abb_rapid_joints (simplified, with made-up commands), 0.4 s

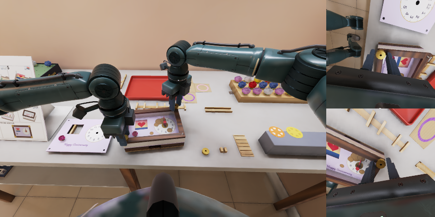R joints 93 16 -98 76 94 -84 -167, 523 -49 79, 1 -1 -100, 73 -68 1, 30. L joints 83 41 -85 121 86 -93 169, 369 124 80, 0 0 -100, 100 -2 0, 30. Torso joints 325. Base. Head 0 44. Camera 111 0 456, 72 0 -69, 0 -100 0
T_ROB_R: MoveAbsJ [93.4,16.1,-97.6,76.2,94.2,-84.3,-167.2], v10, fine, tool0;
T_ROB_R: g_MoveTo 30.2;
T_ROB_L: MoveAbsJ [83.0,40.6,-84.7,120.7,85.9,-93.2,168.9], v10, fine, tool0;
T_ROB_L: g_MoveTo 30.2;
Set_torso [324.6];
Set_base [0.0,0.0,0.0];
Set_head [0.0,44.0];

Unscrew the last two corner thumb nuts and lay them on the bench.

T_ROB_R: MoveAbsJ [93.8,16.0,-98.5,76.0,94.9,-83.7,-138.6], v10, fine, tool0;
T_ROB_L: MoveAbsJ [83.1,40.6,-85.0,120.7,85.7,-92.9,140.0], v10, fine, tool0;
Set_torso [325.7];
Set_base [-0.2,0.1,0.0];
